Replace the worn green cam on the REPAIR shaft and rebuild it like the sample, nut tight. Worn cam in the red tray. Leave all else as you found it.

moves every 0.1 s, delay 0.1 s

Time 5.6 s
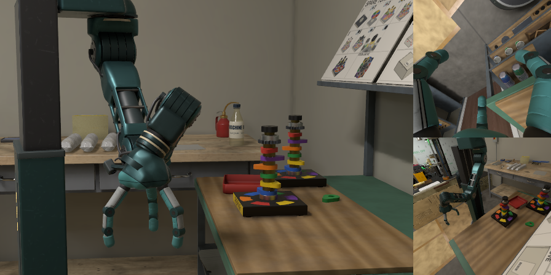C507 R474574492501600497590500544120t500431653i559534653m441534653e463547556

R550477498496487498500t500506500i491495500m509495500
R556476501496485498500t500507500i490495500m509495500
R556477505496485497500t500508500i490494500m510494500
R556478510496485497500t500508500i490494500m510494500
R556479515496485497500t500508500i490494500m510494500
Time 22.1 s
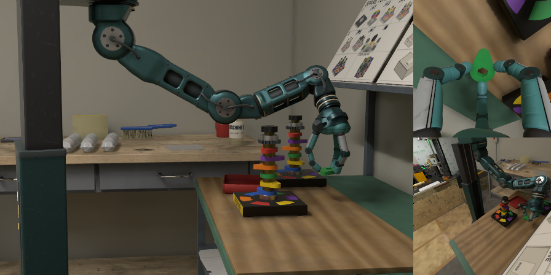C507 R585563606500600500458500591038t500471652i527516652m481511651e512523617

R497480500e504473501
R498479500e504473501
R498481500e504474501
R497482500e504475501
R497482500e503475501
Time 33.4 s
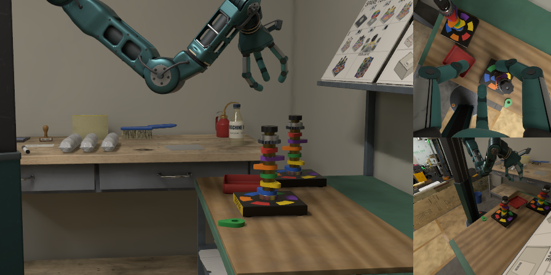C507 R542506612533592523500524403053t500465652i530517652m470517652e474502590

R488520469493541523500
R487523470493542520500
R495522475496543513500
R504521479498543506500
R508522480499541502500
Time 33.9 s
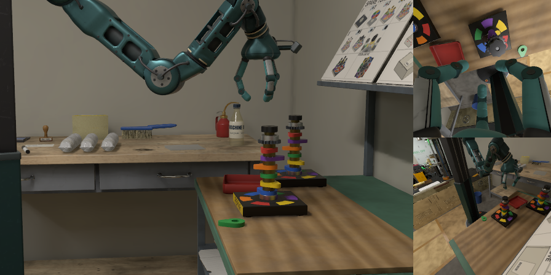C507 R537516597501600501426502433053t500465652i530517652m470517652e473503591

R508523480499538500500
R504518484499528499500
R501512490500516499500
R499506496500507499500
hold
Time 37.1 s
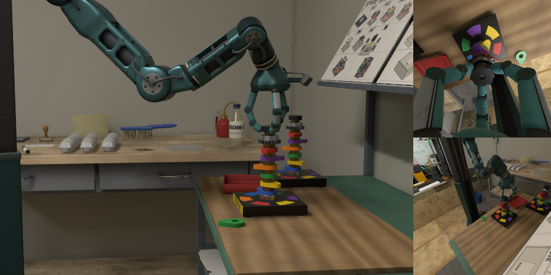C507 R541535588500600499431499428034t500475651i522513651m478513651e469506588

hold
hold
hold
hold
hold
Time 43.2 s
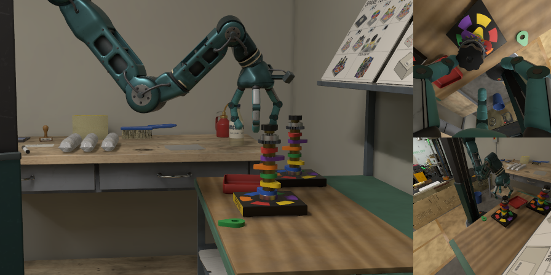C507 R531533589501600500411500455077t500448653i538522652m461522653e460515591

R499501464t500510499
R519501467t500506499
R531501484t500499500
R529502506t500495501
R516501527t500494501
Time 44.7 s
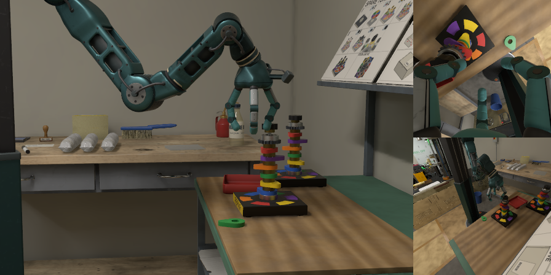C507 R532533576500600501411500455069t500461652i538522652m461522653e462512585

R505499530t500496501
R502500521t500499500
R504500508500500500500t500501500
R507500502500502500500
R507501501501504500500t500506500i496498500m504497500
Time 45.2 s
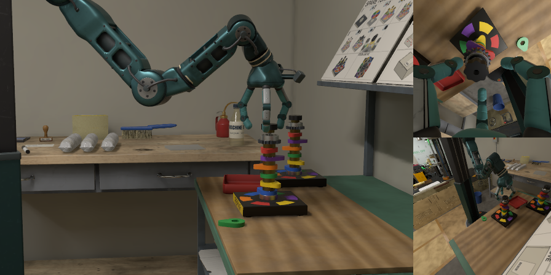C507 R538533587500600500411500455073t500455652i538522652m461522653e466510590

R505501502501504500500t500510500
R502500502500504499500t500505500i496498500m504497500
R499499502499503499500t500505500i496497500m505497500
R497500500500502500500t500503500i496497500
Rt500501500i499499500m501500500
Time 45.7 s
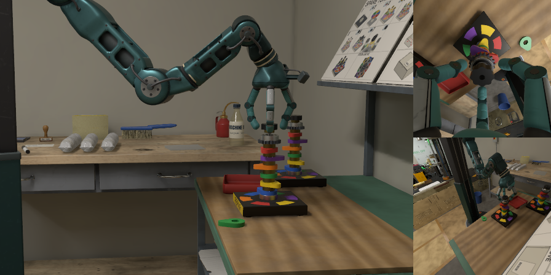C507 R541533588500600500408500461061t500463653i534520653m466520653e467509591

Rt500508498i491495497m509495497
Rt500501500i498499500m502499500
Rt500505499i493496499m507496499
Rt500497501i502501501m498501501
Ri502501501m498501501
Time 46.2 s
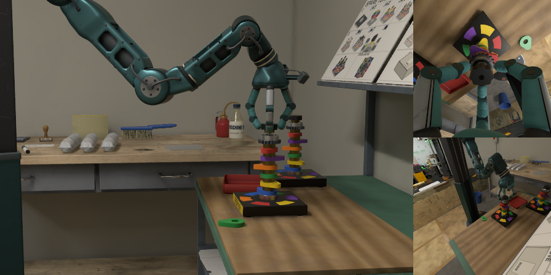C507 R541533588500600500407500462048t500468652i528516652m472516652e467509591

R498500501
hold
hold
hold
Rt500505500i495497500m505497500
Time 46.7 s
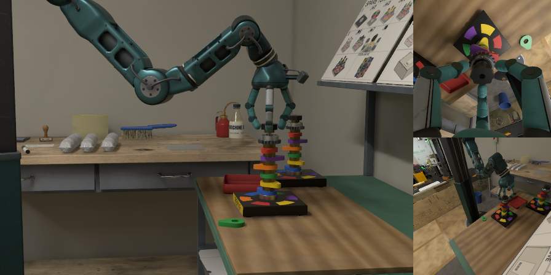C507 R541533588500600500407500462052t500466653i530517653m471517653e467509591

hold
Rt500505500m505497500
Rt500505500i495497500m505497500
Rt500505500i495497500m505497500
Rt500501499i499499499m502499499
Rt500505498i493496497m508496497
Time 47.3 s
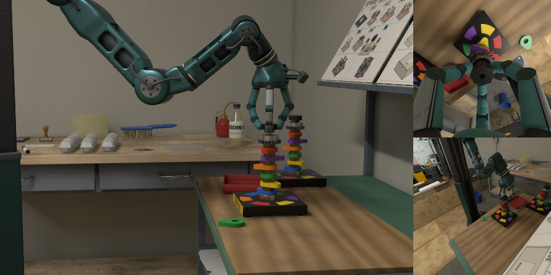C507 R541533588500600500407500462039t500472653i524514653m476514653e467509591

Rt500511495i486492493m514492493
Rt500514495i483490492m517490492
hold
R498500499500494500500
R498500499500484499500
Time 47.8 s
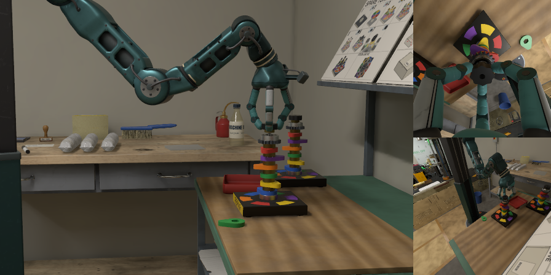C507 R541533588500600500408500461036t500473652i523514652m478513652e467509591

R499499499500476499500
R498498500500471500500
R498492499500476500500
R498483497
R496486488500502500500
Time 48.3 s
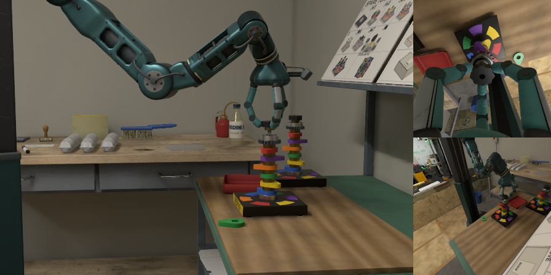C507 R541531588500600500431500427036t500473652i523513652m478513652e470506588

R492499473500510500500
R488514460501516500500
R486525451501520500500
R486532447500521500500
R486536447500521500500
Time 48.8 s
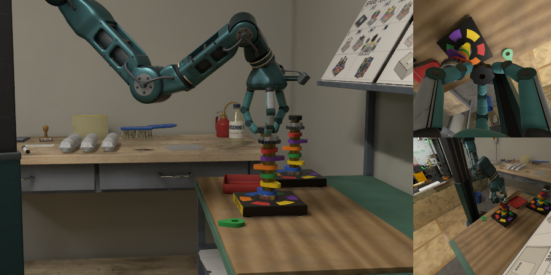C507 R536535569500600501415501447036t500473652i523513652m478513652e466508581

R486537449499521500500
R486538450499521500500
R487539451499520500500
R487540452500519500500
R487542453500519500500
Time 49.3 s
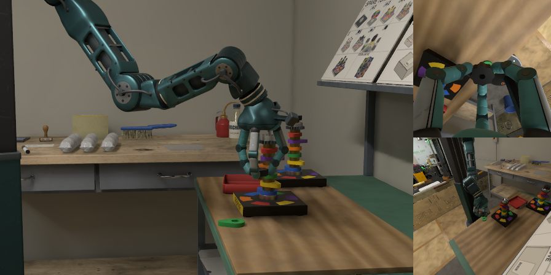C507 R529556542500600500401500483036t500473652i523513652m478513652e456512573

R488544455499519499500
R490542463499516499500
R493536474499512499500
R496528486499507500500
R498520495499503500500
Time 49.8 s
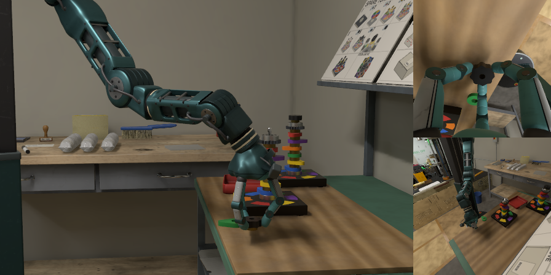C507 R524578522500600501401500512036t500473652i523513652m478513652e455509565

R499512500t500506498i492495497m508495497
R499505501t500499500i499500500m501500500
Ri501500500m499500500
Rt500499500i501501500m499501500
Rt500499500i502501500m498501500
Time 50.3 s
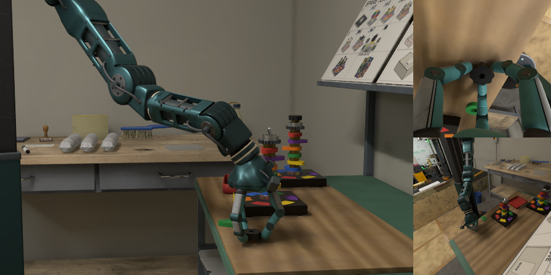C507 R524582521500600500401500514040t500471652i525514653m476514653e456507564

R499500500t500498500i502501500
Rt500497500i502501500m498501500
Rm497502500
Ri501501500
Rt500499500
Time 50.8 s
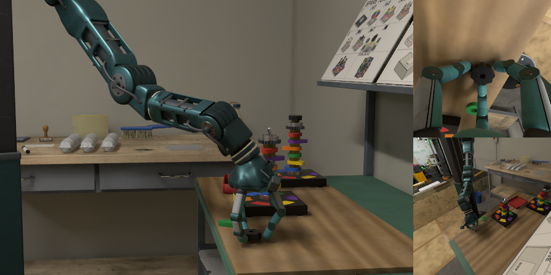C507 R524582521500600500401500514046t500468653i527516653m473515653e456507564

hold
hold
R498486501500499500500t500497500i503501500m497501500
R499471503500497500500t500498500
R502460514500490500500t500496500i504502500m496502500
R504454527500483500500t500498500i502501500m498501500
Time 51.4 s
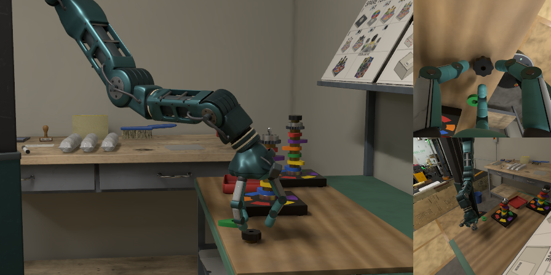C507 R525574523500600500400500510052t500465653i530517653m470517653e455509565

R507453537500479500500t500496500i504502500m496502500
R509457543501477500500t500498500i502501500m498501500
R510460546501476500500t500495500i504502500m496502500
R511461547501476501500
R511463549501475501500
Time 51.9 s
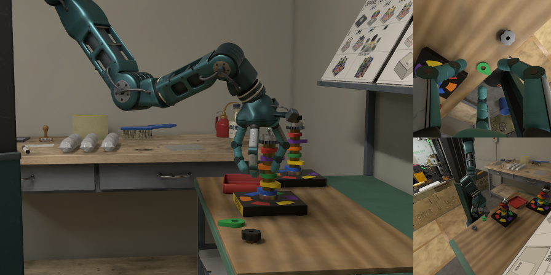C507 R530550544501600499405500469063t500460653i534520653m466520653e456511571

R512464551501474500500
R512467552501474500500
R512469553501474500500
R512472553500474501500
R511478551500475501500
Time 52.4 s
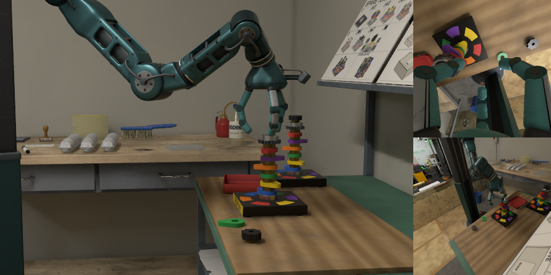C507 R537532572500600500430500428066t500458653i535520653m464521653e467506579

R508490541501480500500
R505501527501486500500
R502503513501493500500
hold
hold
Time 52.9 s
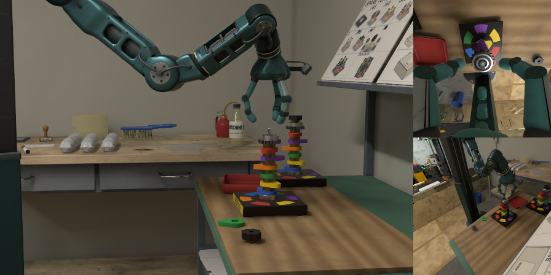C507 R541528588500600500453500412066t500458653i535520653m464521653e474501586

hold
hold
R498501500
hold
R498501499
R499501499
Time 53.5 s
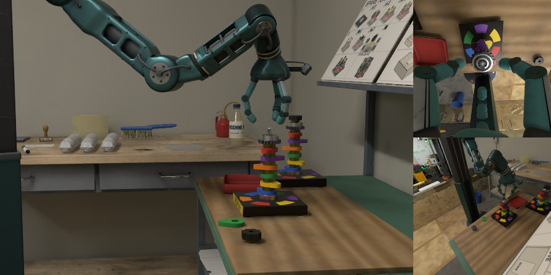C507 R541528588500600500452500412066t500458653i535520653m464521653e474501586

hold
hold
hold
R498513501
R498526501
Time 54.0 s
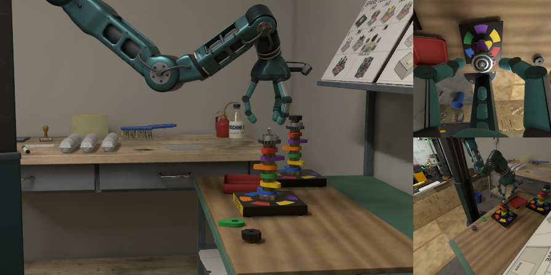C507 R542529588500600500452500412066t500458653i535520653m464521653e474501586

R498535501
R498537500t500503500i498499500m502499500
R498534499t500504499i495497499m505497499
R498527499t500502500i498499500m503499500
R498522500t500502500
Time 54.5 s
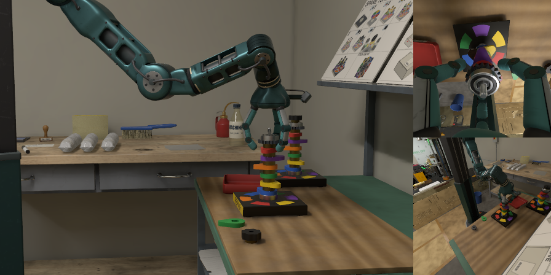C507 R541547588499600500452500412060t500461652i533519652m467519652e470506587

R498518500t500505500i495497499m505497499
R498511500t500502500i498499500m502499500
Rt500502499i497498499m504498499
Rt500507498i491495497m509495497
Rt500502500i498499500m503499500
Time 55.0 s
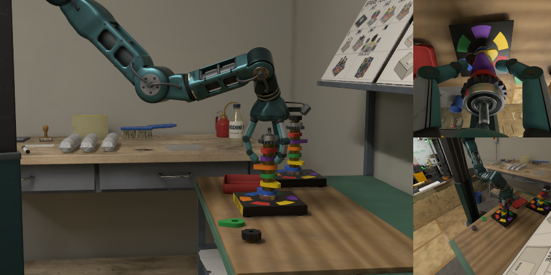C507 R541553588500600500452500412052t500465652i530517652m471517652e468508588

Rt500505499i493496498m506496498
Rt500497502i503502502m495503502
R498499500t500497501
R498498500i504502501m494504501
Ri502501500m498501500
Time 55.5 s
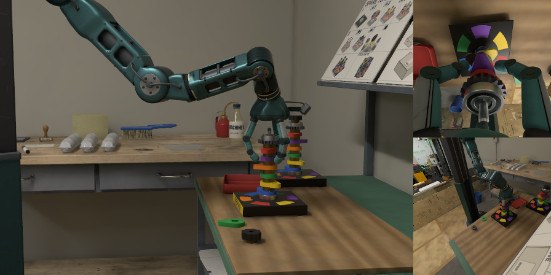C507 R541553588500600500452500412052t500466652i530517653m471517653e468508588

hold
Ri499500500
R499500500
Rt500505500i495497500m504498500
hold
Rt500505500i495497500m504498500
Rt500505500i500500499m504498500
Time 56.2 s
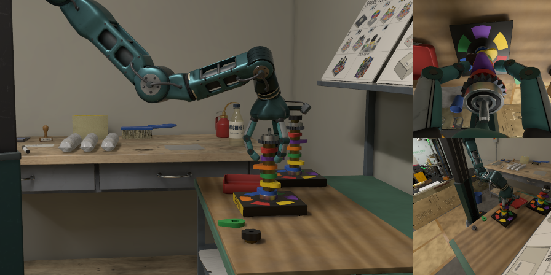C507 R542553588500600500452500412047t500469653i528516653m472516652e468508588

Rt500500499m504498500
Rt500499500m504497500
Rt500510497i486492496m511494496
Rt500521492i474485489m522487488
Rt500527487i466481481m531482480
Rm530483481
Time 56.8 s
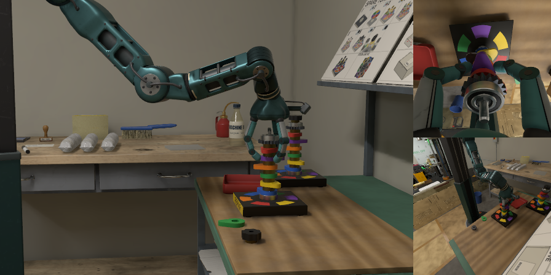C507 R541553588500600500452500412041t500472652i527515652m477513652e468508588

R499495500t500525488m529483482
R499487499
R499476499m528484483
R499464499
R499457499
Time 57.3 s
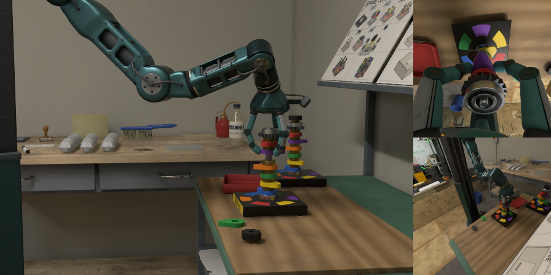C507 R541547588500600500452500412040t500472652i527515652m478513651e469507587

R499456500
R498462496500502500500
R496473490500505500500
R493484479500509500500
R490497468500514500500
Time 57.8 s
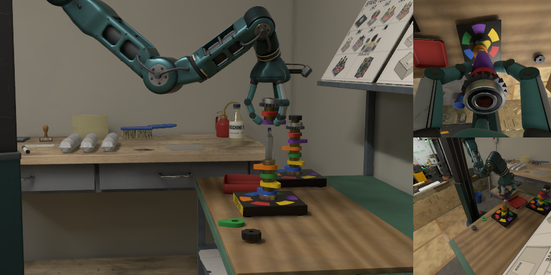C507 R541529586500600500448500415039t500472652i527515652m478513651e473502585

R488510459500517500500
R487519456500518500500
R487523456500519500500
R487525456500519500500
R488526458499518499500
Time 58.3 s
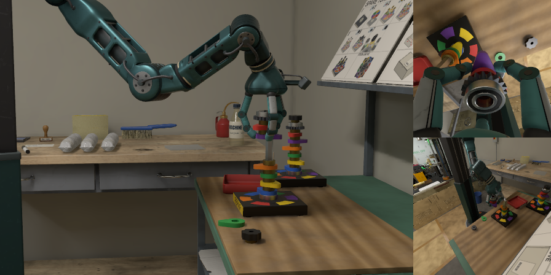C507 R535537563499600501423500437039t500473652i527515652m478513651e466506577

R488528459499518499500
R488528459500518500500i466481480m527485484
R488529459500518500500
R488530460499518499500
R488531462499517499500
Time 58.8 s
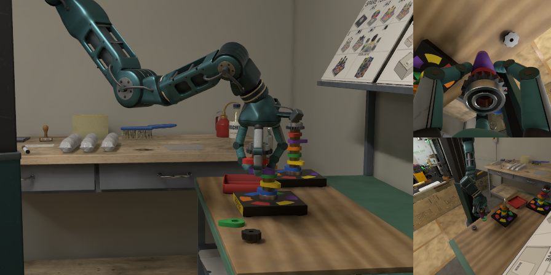C507 R529554541499600501406500466039t500472652i527515652m478513651e458510570

R489532464499516500500
R490532466499516500500
R492530472499514499500
R494525481499510499500m527486484
R496516490499506500500m527486484
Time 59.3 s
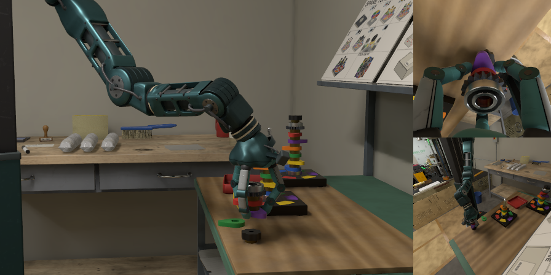C507 R525572523500600501400500495039t500472652i527515652m478513651e455508564

R498505497m527486484
Rm527486484
Rm527486484
R498498500m527486484
Rm527486484
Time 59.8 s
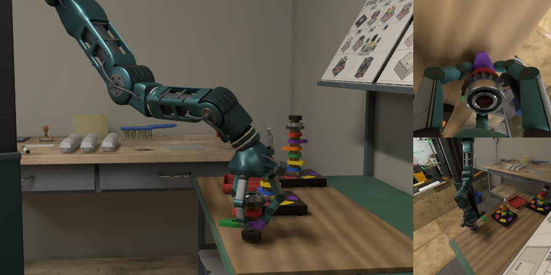C507 R524575521499600500400499498039t500472652i527515652m478513651e455507563

Rm527486484
Rm527486484
R498499501m527486484
R499503502i466481479m527486484
R499507503m527486484
R499507502m527487485
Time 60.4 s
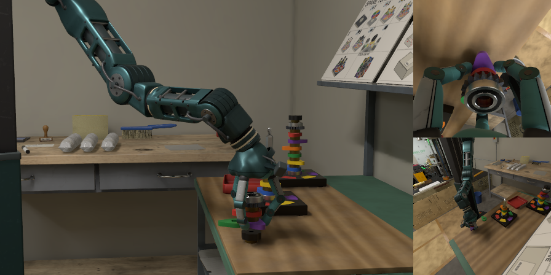C507 R524576521499600500400499498039t500472652i527515652m478513651e455507563

R499506501500500499500m527487485
Rm527487485
R497501500t500519492i473485486m521490490
R497500500t500507498i490494497m508496497
Rt500499500i501500500m499500500
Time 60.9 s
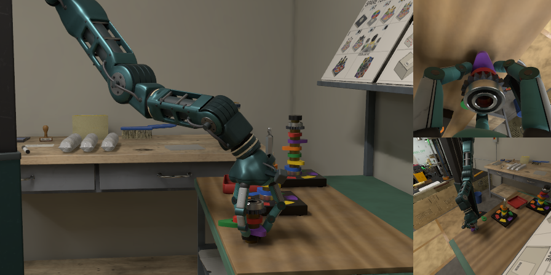C507 R525579522500600500400500498040t500472652i527515652m478513651e456507563

Rt500499500
Rt500499500i501501500m499501500
Rt500499500i501501500m499501500
Rt500496500i503502500m495503500
Rt500495500i503502500m494503500
Ri502501500
Ri499500500
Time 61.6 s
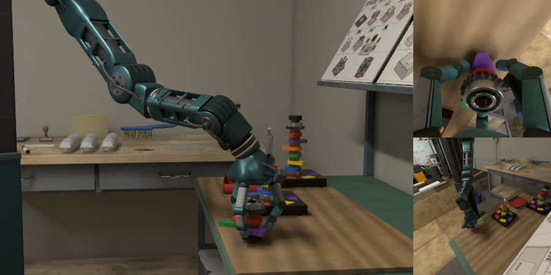C507 R525579522500600500400500498051t500466652i531518653m472516652e456507563

hold
hold
R499493501t500496500i503502500m496502500
R499485501t500497500i503501500m497502500
R498480500t500495500i505503500m495503500
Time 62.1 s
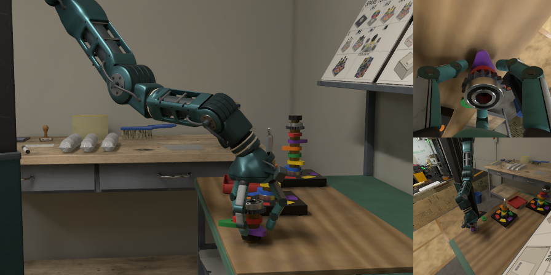C507 R525577522500600500400500498058t500462652i532518653m468518652e456507563

R498476500
R498468500
R499461503t500501500i500500499m500500501
R503462516t500501500i499500500
R507467532501498500500t500502500i498499500m502499500
